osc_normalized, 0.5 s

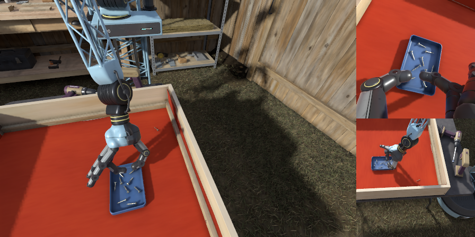R 833 -33 767, 53 -2 -85, 20 -97 15, 15, tips 0 -20 158, 30 124 157, 0 18 161, -30 125 157. Camera 1181 38 1337, -69 21 -70, 26 96 2

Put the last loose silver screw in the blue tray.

[-0.534, 0.314, 0.036, -0.036, 0.330, 0.108, 0.79, 0.000, 0.000, 0.000, 0.000, 0.000, 0.000, 0.000, 0.000, 0.000, 0.000, 0.000, 0.000]
